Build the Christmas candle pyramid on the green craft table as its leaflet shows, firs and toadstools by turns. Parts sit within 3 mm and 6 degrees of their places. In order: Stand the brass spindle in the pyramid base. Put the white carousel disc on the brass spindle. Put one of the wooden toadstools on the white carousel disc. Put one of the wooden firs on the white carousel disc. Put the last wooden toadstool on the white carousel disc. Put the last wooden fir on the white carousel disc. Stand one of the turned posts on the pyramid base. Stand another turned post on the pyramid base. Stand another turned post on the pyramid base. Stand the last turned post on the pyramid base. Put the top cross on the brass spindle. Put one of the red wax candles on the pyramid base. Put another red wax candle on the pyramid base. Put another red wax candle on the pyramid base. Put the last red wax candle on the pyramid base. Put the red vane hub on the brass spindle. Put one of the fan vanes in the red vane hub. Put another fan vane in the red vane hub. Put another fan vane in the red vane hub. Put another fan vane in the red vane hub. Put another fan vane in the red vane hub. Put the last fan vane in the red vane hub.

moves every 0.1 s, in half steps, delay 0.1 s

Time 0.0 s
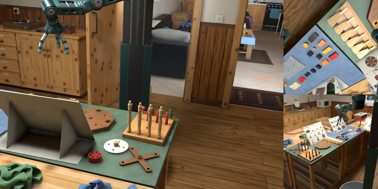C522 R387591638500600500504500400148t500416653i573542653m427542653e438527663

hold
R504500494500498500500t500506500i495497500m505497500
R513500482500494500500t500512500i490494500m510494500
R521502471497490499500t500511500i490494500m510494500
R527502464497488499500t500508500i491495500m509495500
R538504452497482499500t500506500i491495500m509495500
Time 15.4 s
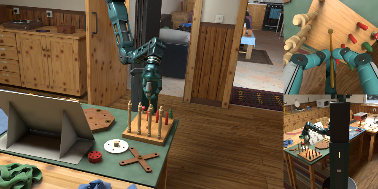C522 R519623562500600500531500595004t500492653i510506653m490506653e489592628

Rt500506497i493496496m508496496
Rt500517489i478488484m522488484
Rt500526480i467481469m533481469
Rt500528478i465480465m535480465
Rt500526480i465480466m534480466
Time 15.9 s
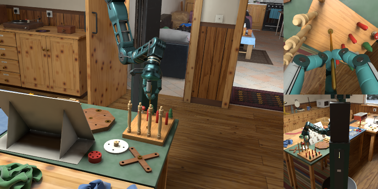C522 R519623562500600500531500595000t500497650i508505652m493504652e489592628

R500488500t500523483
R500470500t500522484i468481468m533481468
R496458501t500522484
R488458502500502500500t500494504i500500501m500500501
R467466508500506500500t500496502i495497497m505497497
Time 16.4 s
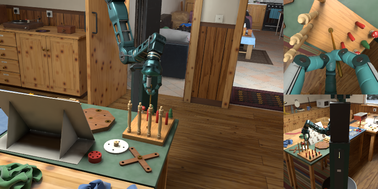C522 R518616563500600500531500595000t500498649i508505652m492505653e490591626

R440474516500508500500t500509494i480488485m521488485
R414484521500510500500t500515490i473485479m527484479
R400490524500514500500t500509496i482489488m519489488
R391494528503516501500t500501499i491495494m509495494
R389494529503514501500t500497501i497498498m503498498
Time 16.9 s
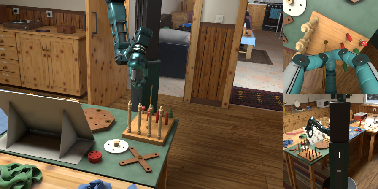C522 R496611568501600500541500591000t500496650i508504652m492504653e481595631

R391496528501514502500t500497501i497498498
R391498528501514502500
R391500528501514502500m504498498
R391500528501516502500
R391502528501516502500
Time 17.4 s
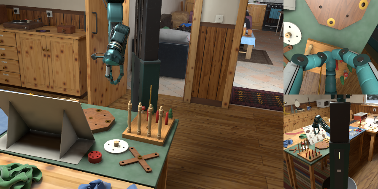C522 R468611576501600500553500585000t500495650i509505653m492505653e470598638

R391504528500514500500
R403510526500512500500
R422516520501510502500
R449524513501508502500
R477530507
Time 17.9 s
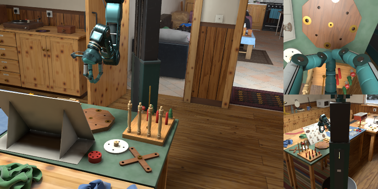C522 R445614582501600500561499579000t500495650i509505653m492505653e464599644

R493524503
R500512500
hold
R500500500
hold
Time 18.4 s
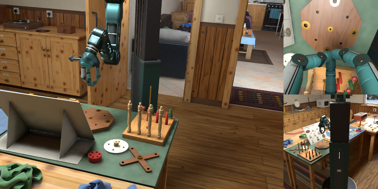C522 R444617582501600500562499579000t500495650i509505653m492505653e465600647

hold
R500500500
hold
hold
hold
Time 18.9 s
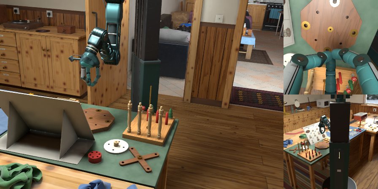C522 R444617582501600500562499579000t500495650i509505653m492505653e465600647

hold
R519496495500498500500t500498501i497498498m503498498
R541490489500494500500t500493501i501501499m499501499
R564482483500490500500t500486502i508505500m492505500
R581478478500488500500t500484502i512507501m488507501
R596474477500488500500t500489501m489506501
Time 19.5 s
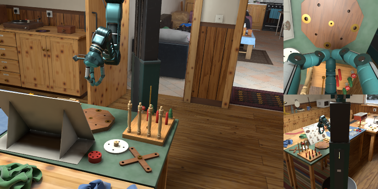C522 R454615579500600500558500582013t500484652i512507652m488507652e467599643

R602474475500486500500
R602474475500486500500t500499500i502501500m498501500
R601474473500486500500
R601476473499486498500
R603478472499486498500t500501500i499500499m501499499
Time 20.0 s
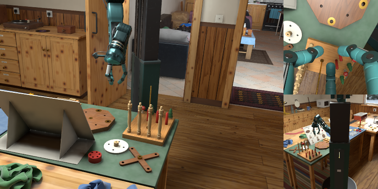C522 R480608572499600500547501588030t500477652i520512653m480512653e476596632

R604478474502486499500
R604478474502486499500
R602478475499486498500
R596480477499488498500
R582488480499490498500
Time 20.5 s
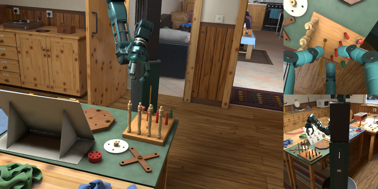C522 R507602565499600500536500593028t500478652i519511652m481511652e490589622

R565498484499492498500
R539510490
R518518496
R504516499
R501508502500498500500
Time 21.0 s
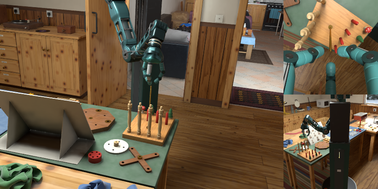C522 R519604562500600500531500595028t500478652i519511652m481511652e494587621

hold
hold
R500514500
R499532498
R497546499
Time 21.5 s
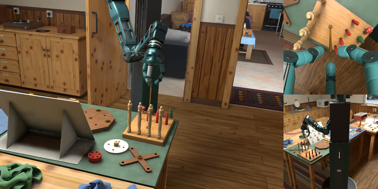C522 R519606562499600500531500595028t500478652i519511652m481511652e493588623

R498550501497502499500
R500554500
R500552500
R500542500
R500532500
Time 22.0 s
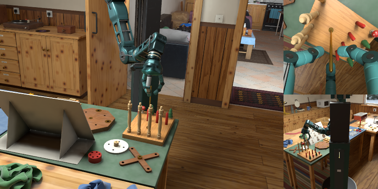C522 R519619562500600500531501595028t500478652i519511652m481511652e490591627

R500518500
hold
hold
hold
Rt500504500i497498500m504498500
hold
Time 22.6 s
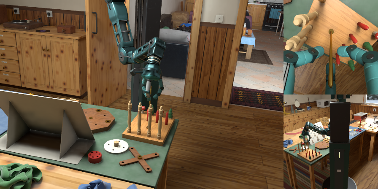C522 R519623562500600499531501595028t500478652i519511652m481511652e489592628

Rt500505500i497498500m504498500
Rt500504500i497498500m504498500
Rt500504500i497498500m504498500
Rt500504500i497498500m504498500
Rt500504500i496498500m504498500
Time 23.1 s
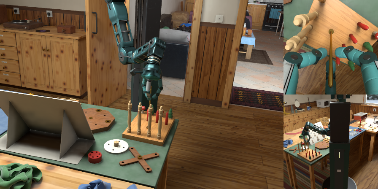C522 R519623562500600499531501595015t500485652i514508652m487508652e489592628

Rt500505500i496498500m504498500
Rt500505500i496498500m504498500
Rt500505500i496498500m504497500
Rt500505500i496498500m505497500
Rt500505497i493496496m507496496
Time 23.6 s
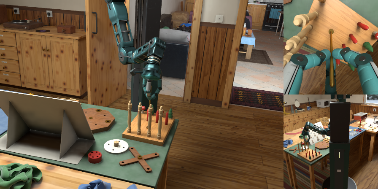C522 R519623562500600499531501595004t500491653i510506653m491505653e489592628

R500500500t500516490i479488485m521488484
Rt500526481i468481471m532482470
Rt500528479i465480467m534480466
Rm533481468
Rt500526481
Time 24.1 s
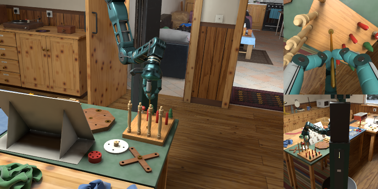C522 R519623562500600499531501595000t500494651i509505652m494503651e489592628

Ri465480467
Rt500525481
R500492500
R500480500
R500470500
R500470500
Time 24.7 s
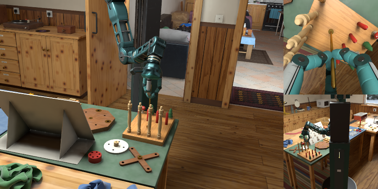C522 R519620562500600499531501595000t500495650i509505652m494504651e490591627

R500476500
hold
Rt500524483m533482468
Ri469482470m532481468
Rt500521485
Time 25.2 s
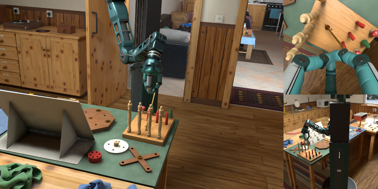C522 R519616562500600499531501595000t500499648i506504651m494503651e491591626

Rt500496505i498499502m502499502
Rm502499501
Rt500498504i496497500
Rt500509495i481489488m520488487 B499500502
Rt500504498i487493493m513492493 B500500500
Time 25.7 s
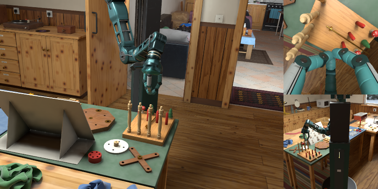C522 R519616562500600499531501595000t500497652i509505655m491505655e491591626

Rt500500499i493496496m508496496
Ri493496496
Rt500501499
hold
hold
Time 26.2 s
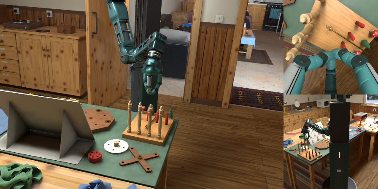C522 R519616562500600499531501595000t500496651i508505654m492505655e491591626

hold
hold
Rt500501499
hold
Ri494496496m507496496
Rt500501499
hold
hold
Rm506497496
Rt500501499
hold
Ri495497497
Rt500500499
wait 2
Rm505497497
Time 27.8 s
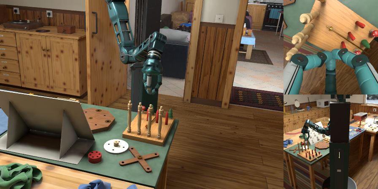C522 R519616562500600499531501595000t500494650i508505654m492504654e491591626

Rt500501500
B499500503
B496500509
B492500519
B487500528
R505500502t500500499 B483499537
Rt500500499 B480499545
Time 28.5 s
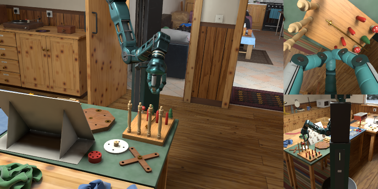C522 R528616566500600499526501597000t500495650i508505654m492505654e498591628

Rt500500501m505497497 B477499552
Rt500500501 B474499558
B471498565
B468498571
R503500503i496498497 B466498575
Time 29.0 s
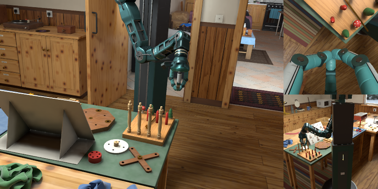C522 R561616582500600499505501600000t500494650i508505653m492505653e519591638

B465497579
B463497583
B462497583
B462497584
Rm504498498 B462497585
